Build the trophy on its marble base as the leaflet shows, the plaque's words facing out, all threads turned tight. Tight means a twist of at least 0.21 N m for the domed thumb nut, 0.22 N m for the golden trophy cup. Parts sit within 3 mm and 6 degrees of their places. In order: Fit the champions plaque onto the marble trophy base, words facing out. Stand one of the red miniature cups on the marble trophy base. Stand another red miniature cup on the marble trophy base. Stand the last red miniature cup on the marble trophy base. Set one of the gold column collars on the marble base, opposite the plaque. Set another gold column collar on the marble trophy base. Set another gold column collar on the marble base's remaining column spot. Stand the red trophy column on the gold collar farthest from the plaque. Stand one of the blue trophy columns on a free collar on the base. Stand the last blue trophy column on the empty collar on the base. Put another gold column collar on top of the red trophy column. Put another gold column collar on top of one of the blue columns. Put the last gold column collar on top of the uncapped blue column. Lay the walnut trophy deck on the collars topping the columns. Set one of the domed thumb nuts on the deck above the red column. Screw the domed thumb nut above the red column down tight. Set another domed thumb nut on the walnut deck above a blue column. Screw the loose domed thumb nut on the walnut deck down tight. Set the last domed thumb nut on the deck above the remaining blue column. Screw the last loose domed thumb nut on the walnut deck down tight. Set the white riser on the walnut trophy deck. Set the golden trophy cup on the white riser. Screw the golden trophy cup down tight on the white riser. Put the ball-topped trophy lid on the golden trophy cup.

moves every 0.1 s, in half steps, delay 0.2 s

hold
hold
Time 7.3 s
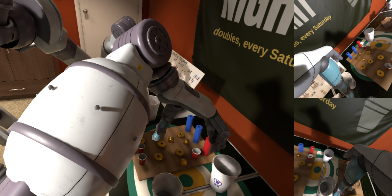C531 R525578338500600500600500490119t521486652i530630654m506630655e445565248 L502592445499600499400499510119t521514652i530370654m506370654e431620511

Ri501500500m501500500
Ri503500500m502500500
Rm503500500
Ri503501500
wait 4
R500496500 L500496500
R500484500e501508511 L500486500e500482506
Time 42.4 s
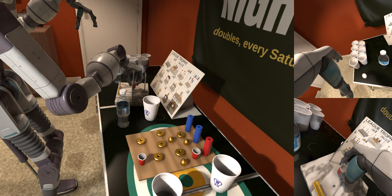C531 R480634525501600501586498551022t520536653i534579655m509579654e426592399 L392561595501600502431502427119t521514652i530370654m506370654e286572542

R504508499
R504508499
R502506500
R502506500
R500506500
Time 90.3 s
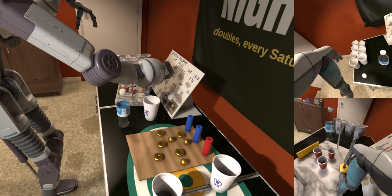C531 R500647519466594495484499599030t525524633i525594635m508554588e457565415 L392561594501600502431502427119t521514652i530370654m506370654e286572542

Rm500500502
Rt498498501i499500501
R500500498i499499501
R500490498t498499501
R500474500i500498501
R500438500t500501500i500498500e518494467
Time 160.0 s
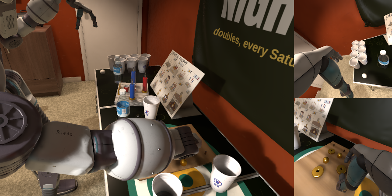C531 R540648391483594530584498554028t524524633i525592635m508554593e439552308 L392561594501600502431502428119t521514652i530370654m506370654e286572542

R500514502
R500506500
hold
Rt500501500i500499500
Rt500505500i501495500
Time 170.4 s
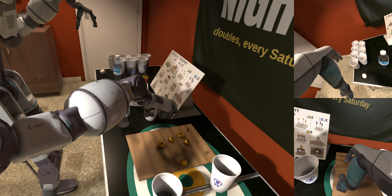C531 R517626419502594535600499498029t524524634i525593635m509554593e425561305 L392561595501600502431502428119t521514652i530370654m506370654e286572542

R506578459498508500500
R502568484
R501546496
R500522500
hold
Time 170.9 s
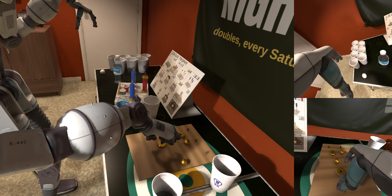C531 R520645402505594534599499488029t524524634i525593635m509554593e418563303 L392561594501600502431502427119t521514652i530370654m506370654e286572542

hold
R499510508
R500520514
R500526512
R501522506
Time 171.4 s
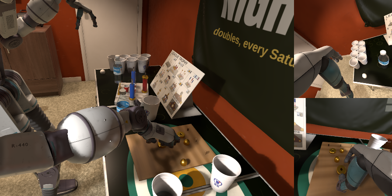C531 R520648403506594534599499488029t524524634i525593635m509554593e417565305 L392561594501600502431502428119t521514652i530370654m506370654e286572542

R500516502
hold
hold
Rt499501500i500498500
Rt499505500i500495500
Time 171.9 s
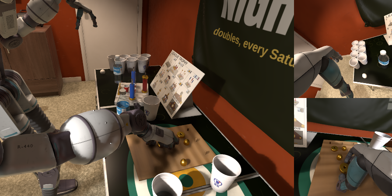C531 R520652404505594534599499488029t525524633i525593635m509554593e417567308 L392561595501600502431502427119t521514652i530370654m506370654e286572542

Rt500508500i501491500
Rt500506500i501495500
Ri501495500
Rt499498500i500499500
Rt499501499i500497499m500500499
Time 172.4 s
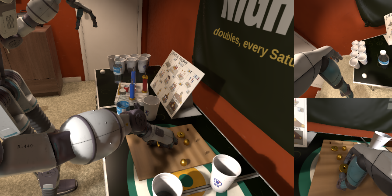C531 R520652404505594534599499488021t525528633i525586635m509554593e417567308 L392561595501600502431502427119t521514652i530370654m506370654e286572542

Rt500504499i501495498m500499496
Rt500506499i501494498
Rm500500496
Rt500507498i501493498m500500496
Rm500500496
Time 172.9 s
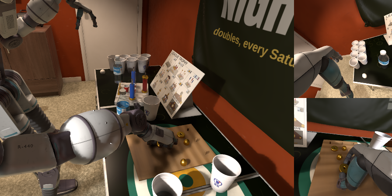C531 R520653404505594534599499488019t525529633i526584635m509554589e417568308 L392561595501600502431502427119t521514652i530370654m506370654e286572542

Rm500500496
R500500500i501492498m500500496
R500490500
R502474498t500504499i501493498m500500496
R502442498t500502499i501495498e511472476
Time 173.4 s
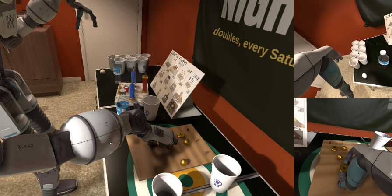C531 R520652404505594534599499488018t525531633i526584635m509554583e417568308 L392561595501600502431502427119t521514652i530370654m506370654e286572542

R500412502t500501499m500501498e518460467
R497390508e522454467
R493384521500496500500t500502499i501494498m500501500e522458473
R485402553500492500500t500503499e526478496
R476432584500486502500t500504499i501493498m500501499e529504522
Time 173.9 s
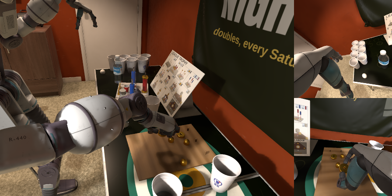C531 R520632405506594534599498488019t525530633i526584635m509555580e419560302 L392561594501600502431502427119t521514652i530370654m506370654e286572542

R470456613500482502500t500505498i501492497e533528548
R464472628500480500500i501493498e535542564
R461476637500480500500t500504498i501494498e537546574
R463476637500480500500t500503499i501495498e540544581
R463474637502480500500t499502499e538540585
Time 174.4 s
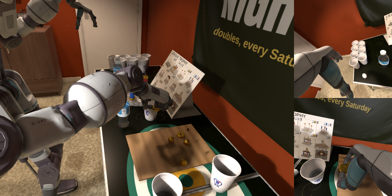C531 R512618431501594534600498502019t525530633i526584635m509556579e427563309 L392561595501600502431502427119t521514652i530370654m506370654e286572542

R461478635500480502500t500502499e537538590
R460476635500480500500m500500501e540534595
R462476635500480500500t500501499i500495499e538528600
R460478635500480500500t500502499m500499502e537526602
R463474637502478500500e535518606
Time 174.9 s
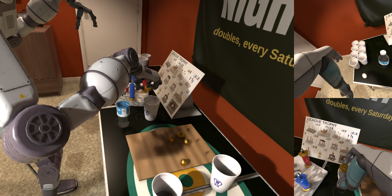C531 R502612467495594534598498520019t525530633i526585635m509556579e437573332 L392561594501600502431502427119t521514652i530370654m506370654e286572542

R459478635502478502500t500501499e534514608
R462474635502480500500t500502499e532508611
R461476635500480500500i501494498e530504615
R460476635500480500500t500503499i501493498m500501499e527500617
R460476635500480500500t500504498i501493497m500501498e523494618
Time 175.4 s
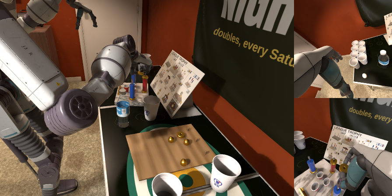C531 R491606502488594532593498538019t525530633i525585636m509555581e446578361 L392561594501600502431502427119t521514652i530370654m506370654e286572542

R462478633502482500500t500505498i501492497e518488615
R466484618502484500500t500506498e512486601
R473496595502486500500e506488582
R482508559502490500500
R494510527
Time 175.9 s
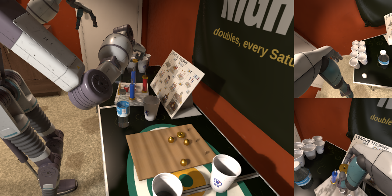C531 R481601536483594529585499553019t525530633i525584635m509556579e452576391 L392561595501600502431502427119t521514652i530370654m506370654e286572542

R499508506
Rt500503499i501494498
Rt500501499i501496498
Rm500500501
R500504500m500499502
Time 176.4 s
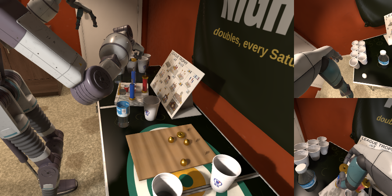C531 R479602542482594530583498555019t525530633i525584636m509556579e452575398 L392561594501600502431502427119t521514652i530370654m506370654e286572542

R500516498
R498530498
R498538498
R498536498
R500530498
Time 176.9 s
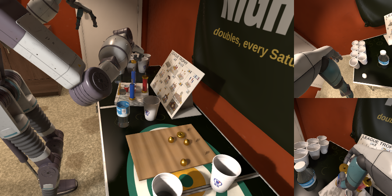C531 R479606541482594530583498555019t525530633i526584635m509555581e450576398 L392561594501600502431502427119t521514652i530370654m506370654e286572542

R500520500
R502512502
R502508502
R502506502
R502506500
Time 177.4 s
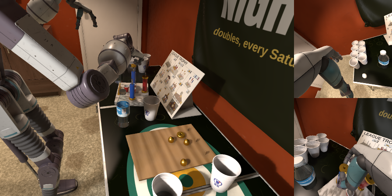C531 R479612541482594530583498555019t525530633i526584635m509555581e448578397 L392561595501600502431502427119t521514652i530370654m506370654e286572542

R500508500
R500510500
Rt499502499i500495499
Rt500503499i501494499m500501499
Rt499502499i500495499
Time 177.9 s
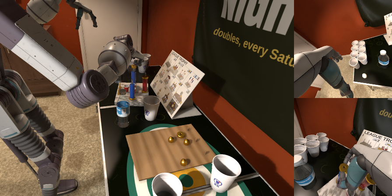C531 R479614542482594530583498555019t525530633i526585635m509555581e448578397 L392561595501600502431502427119t521514652i530370654m506370654e286572542

Rm500501500
R500502498m500500501
R500516498e502500498
R500532498
R500540498t500502499i501494498
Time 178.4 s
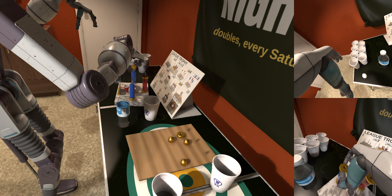C531 R479614542482594530583498555019t525530633i525585635m509556581e447579397 L392561595501600502431502427119t521514652i530370654m506370654e286572542

R500536498i501495498m500500499
R500522498t500501500i500498500
Rt499500500i500501500m500500501
Rt500499500m500500501
Rt500498500
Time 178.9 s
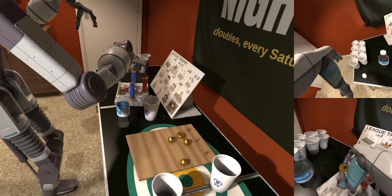C531 R479622542482594530583498555019t525530633i525585636m509556580e446580397 L392561595501600502431502427119t521514652i530370654m506370654e286572542

Ri500501500
Rt500496500i500503499
Rt499495500i499507499m500499503
Ri499505499m500499506
Rt499498500m500500507
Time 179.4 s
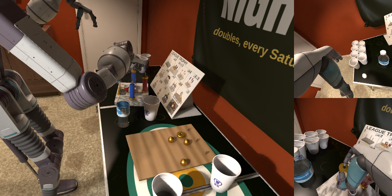C531 R479622541482594530583498555024t525527633i525589635m509556581e446580397 L392561595501600502431502428119t521514652i530370654m506370654e286572542

Rm500500507
Ri500499500m500500506
hold
hold
R500488500
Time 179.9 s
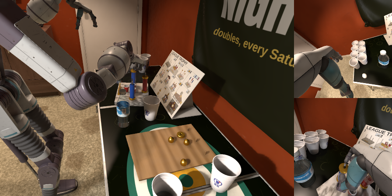C531 R479622541482594530583498555029t524524633i524592635m509555592e446580397 L392561595501600502431502427119t521514652i530370654m506370654e286572542

R502474498
R507456489
R512446474498504500500i500501500e522486481
R529450445498508500500e522488456
R545464417500512500500e517492431
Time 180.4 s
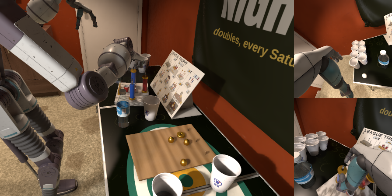C531 R480615540483594530584498555028t524524633i525592635m509555593e447579396 L392561595501600502431502427119t521514652i530370654m506370654e286572542

R556478395500514500500e508496412
R560484384500516500500e505494404
R562492380500516502500e502492403
R562494382500516502500e499488405
R562490382498516500500e497484408
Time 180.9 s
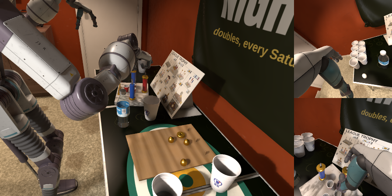C531 R493608516487594532590498544029t524524633i525593635m509555593e451577378 L392561594501600502431502428119t521514652i530370654m506370654e286572542

R562490382498518500500e495480410
R562500382498518500500e491482410
R562506384500516500500e488482415
R560522384500516500500e480484418
R561538386500518500500e475486425
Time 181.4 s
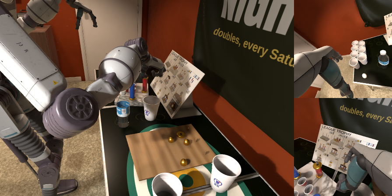C531 R510606485492594533595498530029t524524633i525593635m509555593e449573353 L392561595501600502431502428119t521514652i530370654m506370654e286572542

R561548386500518500500e474488431
R559554387500518500500e473488437
R559556387498518500500
R559554389500518500500
R559556389500518500500
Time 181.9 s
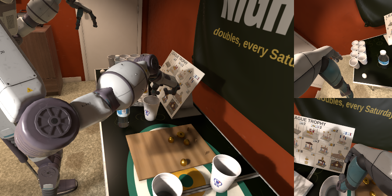C531 R526617455496594535599499514029t524524633i525593635m509555593e443569334 L392561595501600502431502428119t521514652i530370654m506370654e286572542

R557558389500518498500e480488460
R556558395500516498500
R548564408500514500500
R533574435498510500500
R519576463498506498500
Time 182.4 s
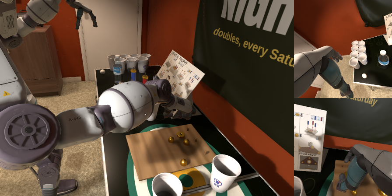C531 R541632426501594535600499500029t524524633i525593635m509555593e438566322 L392561594501600502431502428119t521514652i530370654m506370654e286572542

R506566485
R501546496500502498500
R500522502
hold
hold
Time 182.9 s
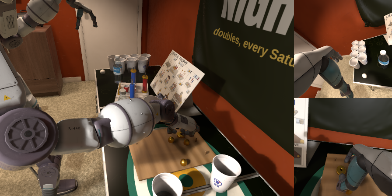C531 R545648419503594535600498496029t524524633i525593635m509555593e435570325 L392561595501600502431502427119t521514652i530370654m506370654e286572542

hold
R501510506
R501518510
R501522510
R501518508e505504509
R501512504
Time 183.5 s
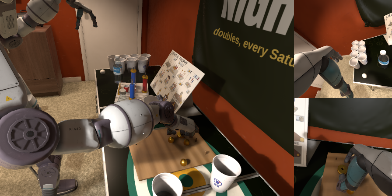C531 R545650420503594534600498495029t524524633i525593635m509555593e435572327 L392561594501600502431502427119t521514652i530370654m506370654e286572542

R500504500
hold
Rt500503500i500496500
Rt500506500i501495500
Rt500508500
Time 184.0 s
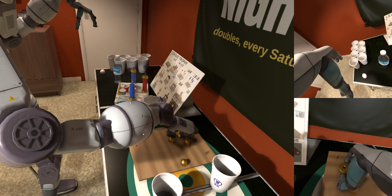C531 R545652421503594534600498495029t524524633i525593635m509555593e435572328 L392561595501600502431502427119t521514652i530370654m506370654e286572542

Rt500504500i501495500
Rt500502500i500496500
Rt500498500i500499500
Rt500501499i500498499m500500498
Rt501504498i501495498m500499496
Rt500503499i500497499
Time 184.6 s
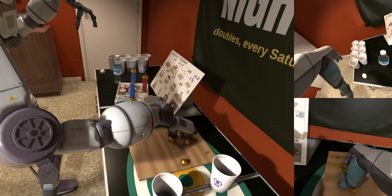C531 R545652421503594534600498495021t524529633i525587635m509555593e435572328 L392561595501600502431502427119t521514652i530370654m506370654e286572542

Ri500497500m500500496
Rt500502500m500500496
Rm500500496
Rm500500496
R500496500
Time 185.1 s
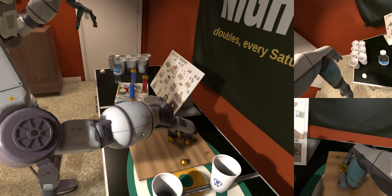C531 R545652421503594534600498495020t524530633i525586635m509554587e435572328 L392561595501600502431502427119t521514652i530370654m506370654e286572542

R498488502m500501497
R491470509500498500500
R481450523500496500500
R465430541500492500500
R448420558500488502500
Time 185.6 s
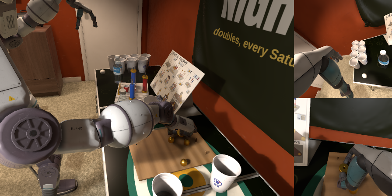C531 R545650422503594534600498496020t524530633i525586635m509555582e435572327 L392561595501600502431502427119t521514652i530370654m506370654e286572542

R437414568500486502500e510482486
R434414574500484500500t500503499i501496498m500500499
R434414576500484500500t500504499i501495498m500500498
R432416578500482502500t500505499i501494498
R432416578500482502500m500501498
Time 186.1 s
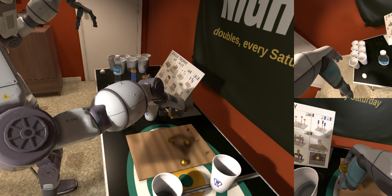C531 R532629437501594535600497506020t524530633i525586635m509555582e436568323 L392561595501600502431502427119t521514652i530370654m506370654e286572542

R430420579500484502500t501506498i501494498e525494523
R427432583500484502500e527502531
R425448587500484502500t501507498i501493498e522510541
R420466592500484502500e516522554
R417472597500484500500e513524561
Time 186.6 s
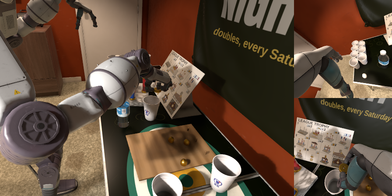C531 R513608457496594534598497520019t524531633i526585635m509556579e441568328 L392561594501600502431502427119t521514652i530370654m506370654e286572542

R413482597500484500500
R415482597500484500500
R422486588500486502500
R436496574500488502500e504520560
R453506553500490502500e502512540
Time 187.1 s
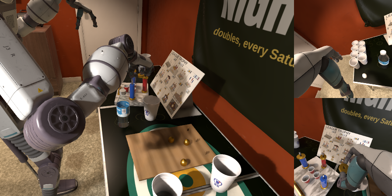C531 R491601481491594533594498534019t524531633i525585635m509556579e443575344 L392561595501600502431502427119t521514652i530370654m506370654e286572542

R474512530e497508523
R490510512
hold
hold
hold
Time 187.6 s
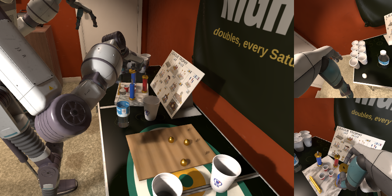C531 R480602494488594532592499540019t524531633i525585635m509556579e443578354 L392561595501600502431502428119t521514652i530370654m506370654e286572542

hold
R502516500
R502530502
R500538502
R500534502
R500528500
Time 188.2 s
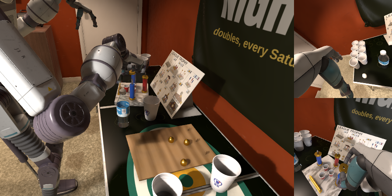C531 R480605494487594532592499540019t524531633i525585635m509556579e442579354 L392561595501600502431502427119t521514652i530370654m506370654e286572542

R502520500
R502512500
R502508502
R502506502
R502506500
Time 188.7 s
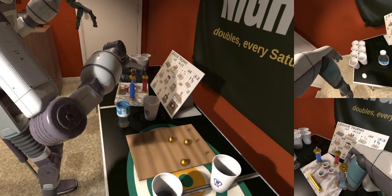C531 R480612494487594532592499540019t524531633i525585635m509556579e439581354 L392561595501600502431502427119t521514652i530370654m506370654e286572542

R500508500
R500508498
R500508500
hold
hold
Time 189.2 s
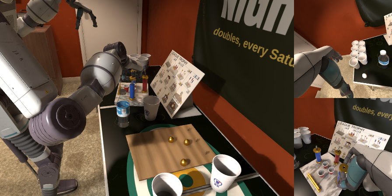C531 R480613494487594532592499540019t524531633i525585635m509556579e439581354 L392561594501600502431502427119t521514652i530370654m506370654e286572542

hold
R500514500e502500498
R500530500e495502497
R500540498e490506497
R500532500t501505499i501495499
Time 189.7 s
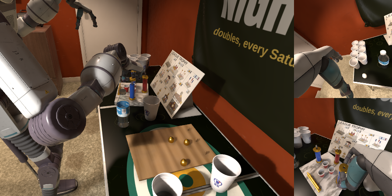C531 R480616494487594532592499540019t524531633i525585635m509556579e439581354 L392561595501600502431502427119t521514652i530370654m506370654e286572542

R500522500t500502500i500498500
Rt500499500i500501500
hold
Rt500499499
Rt500499500i500501500
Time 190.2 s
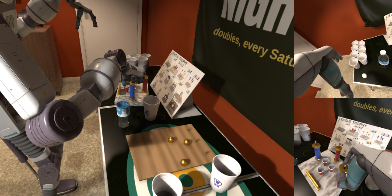C531 R480621494488594532592498540021t524530633i525586635m509556579e437583353 L392561595501600502431502427119t521514652i530370654m506370654e286572542

Rt500496500i500503499
Rt500494501i499506500m500499504
Rt500495500i499505500m500500507
Rt500498500m500500507
Rm500500507
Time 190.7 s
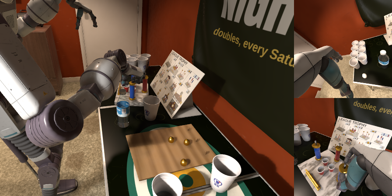C531 R481622494488594532592499540028t524525634i525591635m509555581e437583353 L392561595501600502431502427119t521514652i530370654m506370654e286572542

Rt500501500m500499506
Rm500499506
Ri500499500
hold
hold
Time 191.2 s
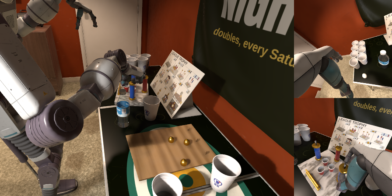C531 R481622494487594532592499540029t524524633i524593635m509555592e437583353 L392561595501600502431502427119t521514652i530370654m506370654e286572542

R500494500
R500486500
R500482500
R500482500
R502486500
R502492500
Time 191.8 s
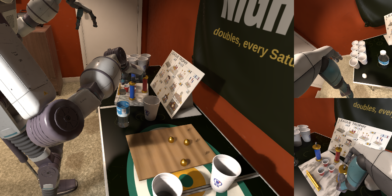C531 R480619494487594532592499540028t524524633i525592635m509555593e437582353 L392561595501600502431502427119t521514652i530370654m506370654e286572542

hold
hold
R500496500500500498500 L500502500
R502494500e508504501 L500510500e501506496
Re510514501 L500520500498500502500e501510494
R500500500e512528502 L500528500e499516492
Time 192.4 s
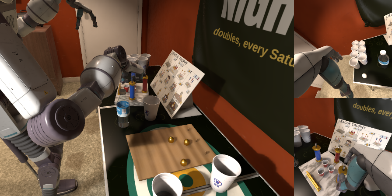C531 R481617494488594532592498540028t524524633i525592635m509555593e438582353 L392561595501600502431502427119t521514652i530370654m506370654e286572542

Re515536504 L500530500e497520490
Re517542506 L498536498e495524491
Re517546508 L500536500e495526493
Re518550510 L500538500e497530494
R502496502e518552512 L500538500e497532494
